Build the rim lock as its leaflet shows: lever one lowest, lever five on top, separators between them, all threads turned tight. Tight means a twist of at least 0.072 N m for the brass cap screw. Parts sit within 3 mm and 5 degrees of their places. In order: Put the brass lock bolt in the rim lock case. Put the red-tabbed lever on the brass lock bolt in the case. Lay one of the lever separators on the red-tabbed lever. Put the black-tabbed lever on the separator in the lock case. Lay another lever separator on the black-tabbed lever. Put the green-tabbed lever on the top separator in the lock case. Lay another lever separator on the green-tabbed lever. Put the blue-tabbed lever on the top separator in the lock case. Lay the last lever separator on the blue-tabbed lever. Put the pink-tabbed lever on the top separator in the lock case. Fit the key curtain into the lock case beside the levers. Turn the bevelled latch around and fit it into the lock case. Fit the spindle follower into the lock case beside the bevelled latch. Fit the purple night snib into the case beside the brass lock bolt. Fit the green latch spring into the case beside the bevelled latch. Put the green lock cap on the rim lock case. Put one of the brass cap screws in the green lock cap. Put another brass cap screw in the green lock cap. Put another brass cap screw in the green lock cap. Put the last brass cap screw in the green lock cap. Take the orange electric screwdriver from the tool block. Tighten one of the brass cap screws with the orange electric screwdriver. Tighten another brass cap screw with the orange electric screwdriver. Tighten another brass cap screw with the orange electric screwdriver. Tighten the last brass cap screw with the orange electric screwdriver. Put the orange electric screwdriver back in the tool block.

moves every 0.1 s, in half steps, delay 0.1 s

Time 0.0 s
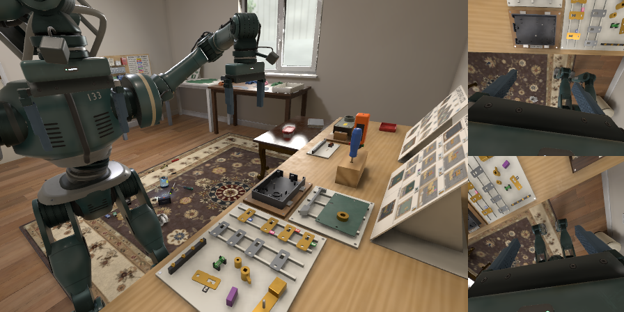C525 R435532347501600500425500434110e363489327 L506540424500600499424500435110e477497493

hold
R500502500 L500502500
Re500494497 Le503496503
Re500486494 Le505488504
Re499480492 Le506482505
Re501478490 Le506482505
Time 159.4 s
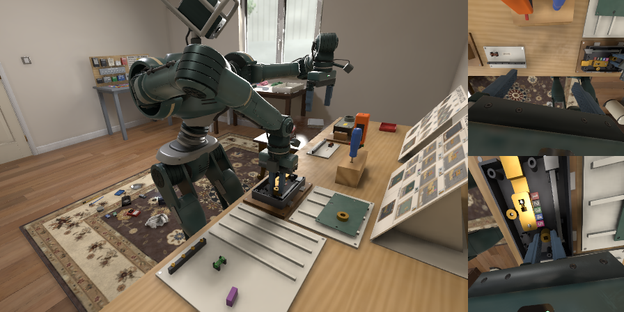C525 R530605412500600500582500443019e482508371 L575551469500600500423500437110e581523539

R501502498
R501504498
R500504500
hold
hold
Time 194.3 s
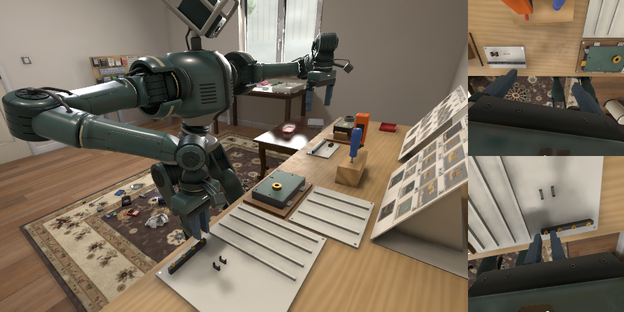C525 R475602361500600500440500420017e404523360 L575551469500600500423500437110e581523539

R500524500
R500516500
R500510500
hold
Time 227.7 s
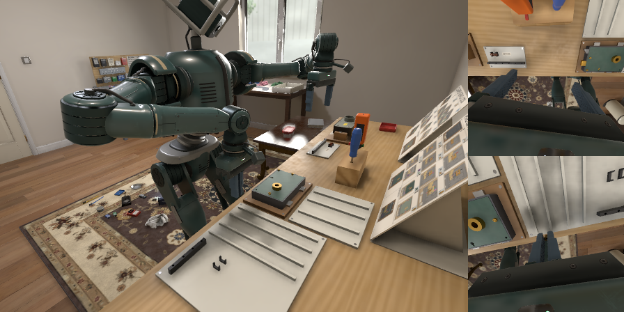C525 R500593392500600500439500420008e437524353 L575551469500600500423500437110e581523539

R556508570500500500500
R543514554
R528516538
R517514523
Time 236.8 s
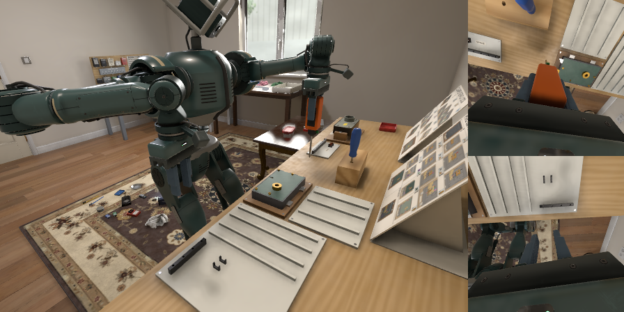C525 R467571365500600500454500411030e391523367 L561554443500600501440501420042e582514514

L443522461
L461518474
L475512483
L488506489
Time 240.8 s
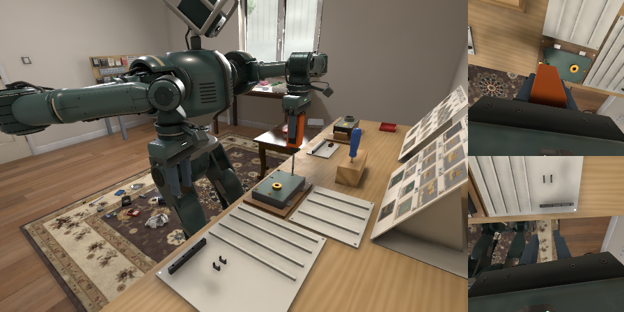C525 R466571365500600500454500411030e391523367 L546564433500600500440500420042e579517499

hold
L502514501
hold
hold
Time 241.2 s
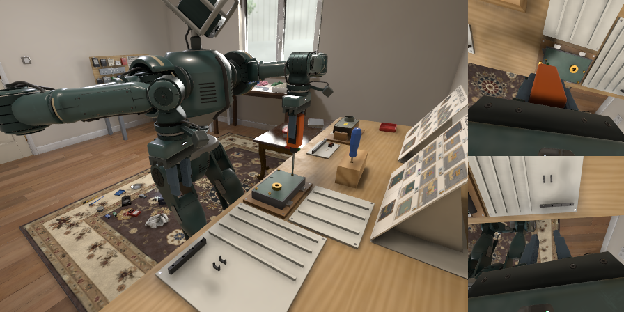C525 R466571365500600500454500411030e391523367 L546564433500600500442500419042e579517499

L500516500
hold
hold
hold
L500514500
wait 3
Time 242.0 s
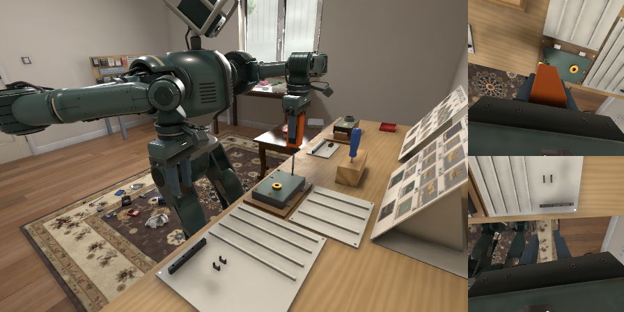C525 R466571365500600500454500411030e391523367 L546564433500600500441500419042e579517499

L502506501500498500500
L502496501500492500500
L500486500
L499474502
L491476508
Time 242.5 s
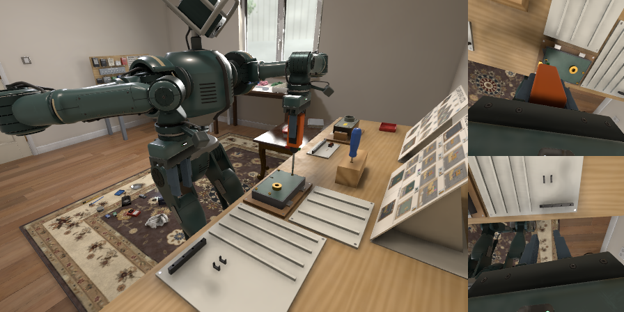C525 R467572365500600500454500411030e391523367 L546563433500600500444500417042e579516500

L478486516
L465496525500504500500
L455498533500508500500
L461500530502508501500
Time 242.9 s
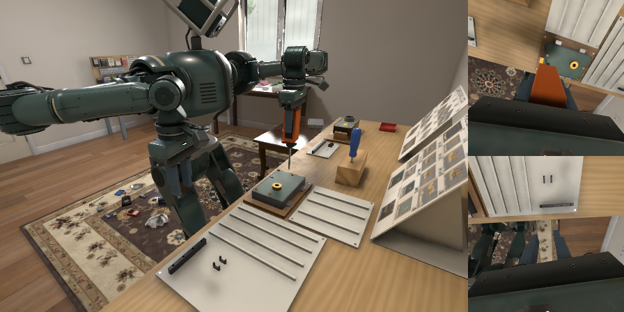C525 R467571365500600500454500411030e391523367 L542560436500600500443500418042e579515500

L473500522502506501500
L484500512
L492500506
hold
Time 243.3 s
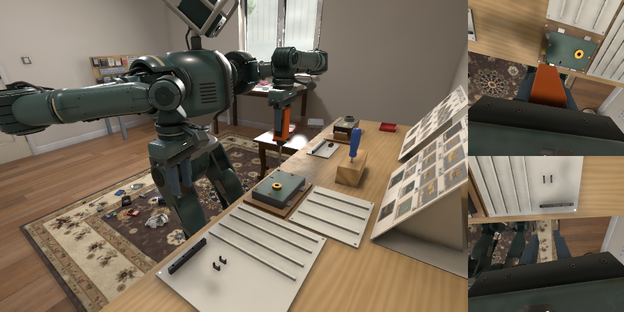C525 R467571365500600500454500411030e391523367 L536560441500600501440501420042e580515501

hold
L500498500
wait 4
L500502500
L500508500
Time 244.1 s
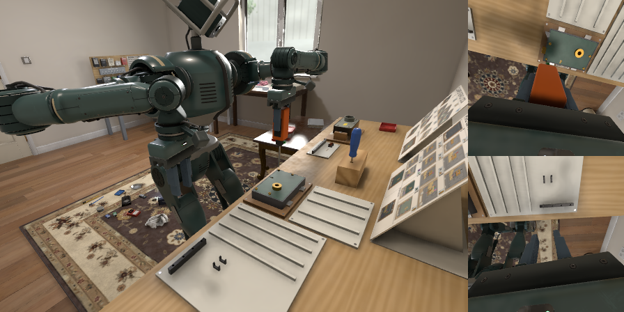C525 R467571365500600500454500411030e391523367 L535560441500600501440501420042e580515501

L500512500
L500512500499500502500
L499512502
L499512502
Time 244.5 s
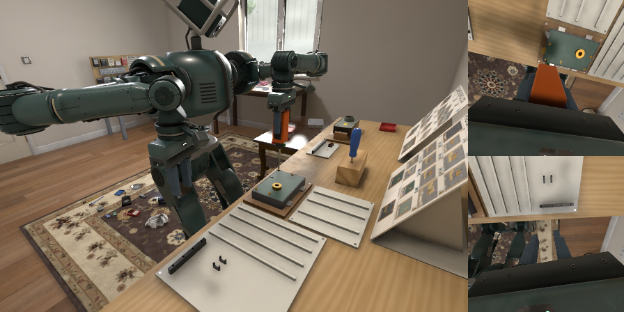C525 R467571365500600500454500411030e391523367 L535563441500600500440500420042e580516501

L498516499
hold
L500514500
hold
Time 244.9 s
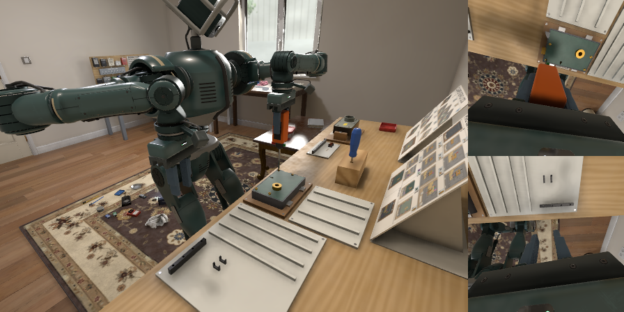C525 R466571365500600500454500411030e391523367 L535563441500600501440501420042e580516501

hold
hold
hold
hold
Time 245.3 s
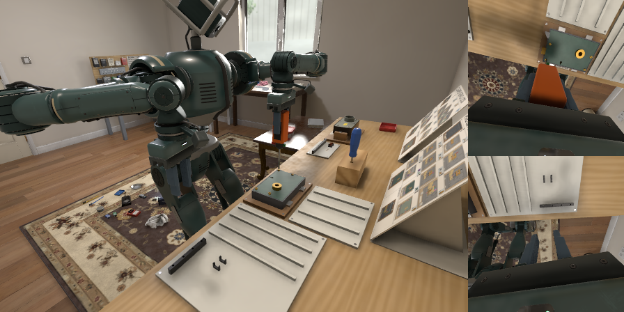C525 R466572365500600500454500411030e391523367 L535563441500600500440500420042e580516501

hold
hold
L500514500
hold
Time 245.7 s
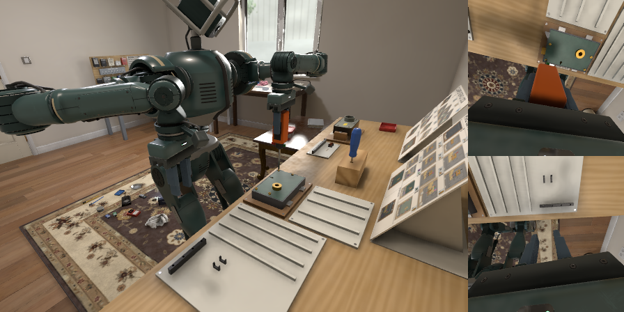C525 R466571365500600500454500411030e391523367 L535563441500600500440500420042e580517501

hold
hold
hold
L500514500
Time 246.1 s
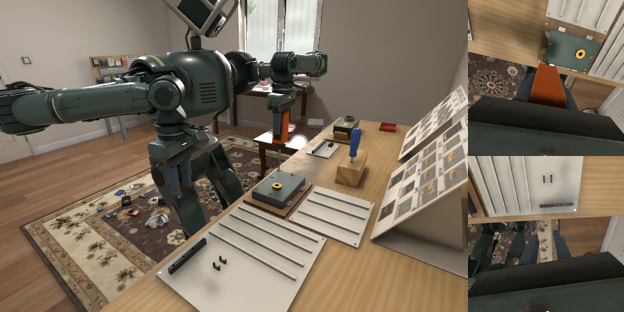C525 R466571365500600500454500411030e391523367 L535563441500600500440500420042e580517501

hold
hold
hold
hold
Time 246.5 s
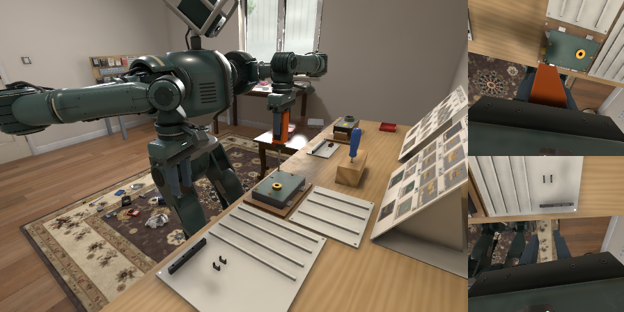C525 R466571365500600500454500411030e391523367 L535564441500600500440500420042e580517501

L500514500
hold
hold
hold
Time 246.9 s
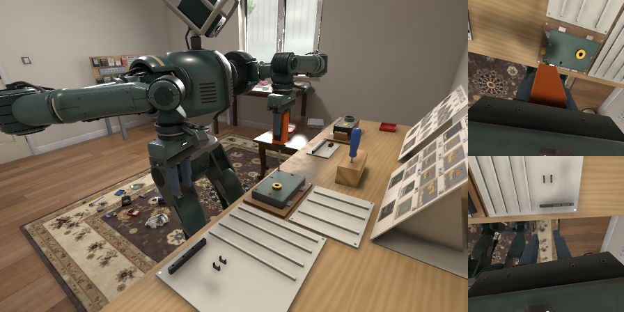C525 R466571365500600500454500411030e391523367 L535564441500600501440500420042e580517501

L499512502500502500500
L499514502
hold
L500514500
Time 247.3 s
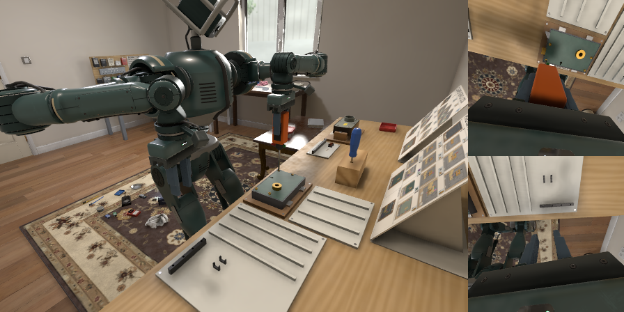C525 R466571365500600500454500411030e391523367 L535564441500600500441500419042e580517501

hold
hold
hold
hold
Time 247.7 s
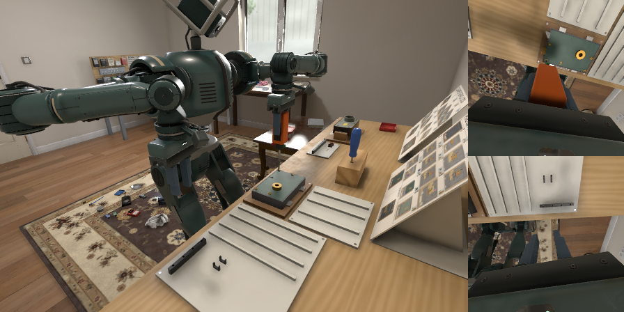C525 R466571365500600500454500411030e391523367 L535564441500600500442500419042e580517501

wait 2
L500504500500498500500
L500496500500492500500
L500484500
L498474499
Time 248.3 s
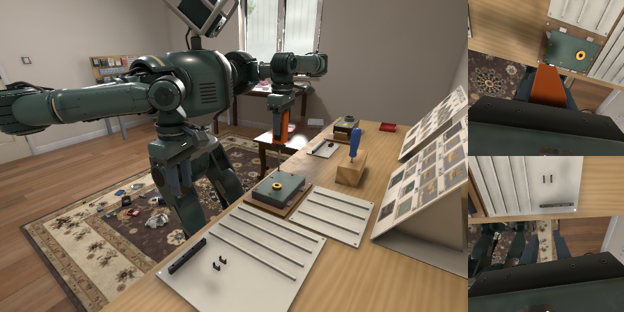C525 R467572365500600500454500411030e391523367 L535564441500600501444500417042e580517501

L489476488
L477486472
L459492446
L442492423
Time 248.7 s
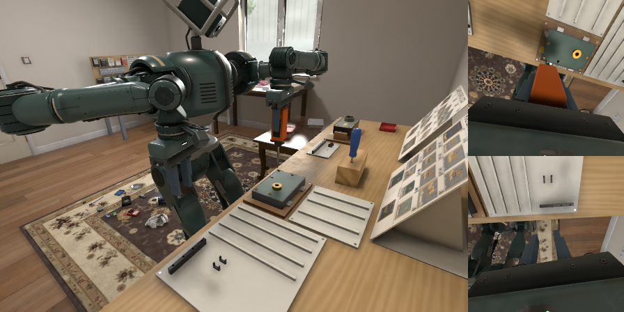C525 R467571365500600500454500411030e391523367 L533560438500600501444500417042e578515497

L433496412498502499500
L433500412497506500500
L444502424497508500500
L456502441499506502500
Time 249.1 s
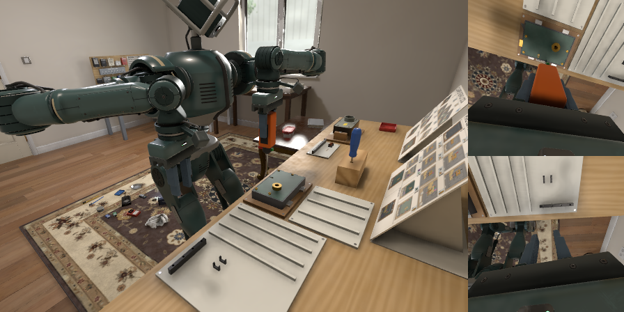C525 R467571365500600500454500411030e391523367 L520559421500600501443501418042e569513478

L469502460500504500500
L480502474
L489500485498502499500
L494498492
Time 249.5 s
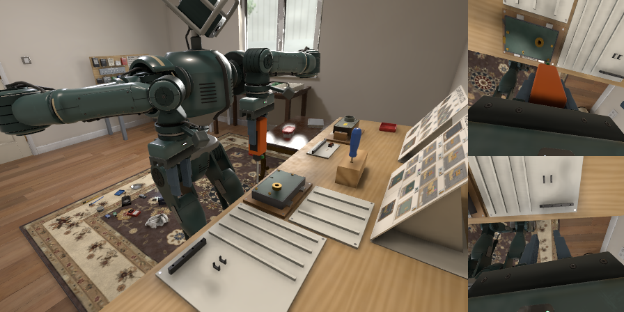C525 R467571365500600500454500411030e391523367 L513560412500600501440501420042e561513469

hold
hold
hold
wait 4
L500502500
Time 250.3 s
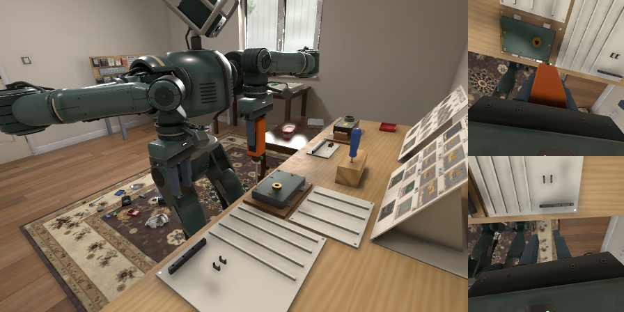C525 R467571365500600500454500411030e391523367 L512560411500600500440500420042e560513468

L500508500
L500512500
L499512502
L499512502
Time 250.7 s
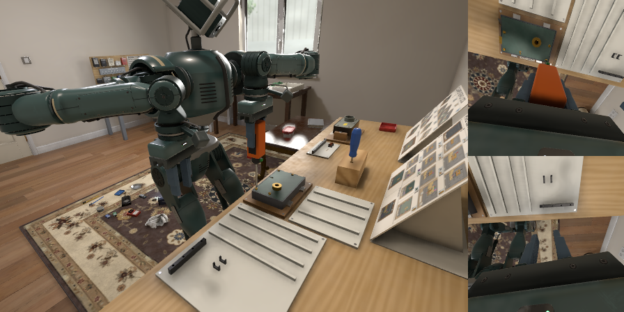C525 R467571365500600500454500411030e391523367 L512562411500600500440500420042e561514468

L500512500
L501514498
L501516498
hold
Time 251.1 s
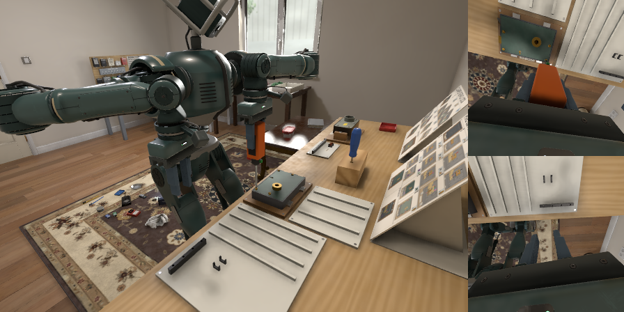C525 R466571365500600500454500411030e391523367 L512563411500600500440500420042e561515468

hold
hold
L500514500
hold
